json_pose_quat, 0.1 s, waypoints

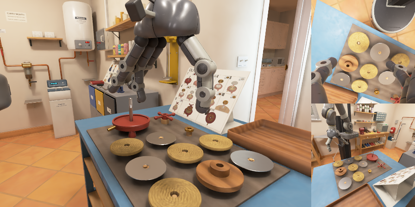R 316 -404 252, 0 1 -100, 1 100 1, 116, tips 0 -74 176, 30 122 160, 0 65 178, -30 122 159. Base. Camera 21 -589 324, 79 57 -24, 58 -81 -1
{"arm": {"position": [0.316, -0.404, 0.252], "rotation": [0.002, -0.005, -1.000, -0.003], "gripper": 0.116, "thumb": [0.000, -0.074, 0.176], "index": [0.030, 0.122, 0.160], "middle": [0.000, 0.065, 0.178], "ring": [-0.030, 0.122, 0.159]}, "base": [0.000, 0.000, 0.000]}

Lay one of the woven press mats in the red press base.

{"arm": {"position": [0.315, -0.408, 0.225], "rotation": [0.000, 0.000, -1.000, 0.000], "gripper": 0.105, "thumb": [0.000, -0.066, 0.176], "index": [0.030, 0.125, 0.156], "middle": [0.000, 0.060, 0.178], "ring": [-0.030, 0.125, 0.156]}, "base": [0.001, 0.000, 0.000]}
